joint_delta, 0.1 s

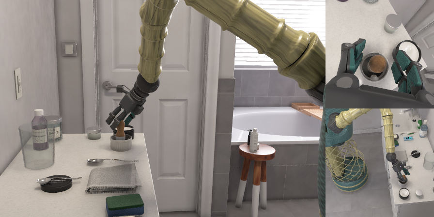R joints 124 3 -50 111 125 -32 79, 661 -720 112, 49 -41 -77, -64 -77 0, 70. Torso joints 661. Camera 642 667 498, -11 -97 -23, -99 11 2

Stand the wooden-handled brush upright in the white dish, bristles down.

R499500500500501500499504
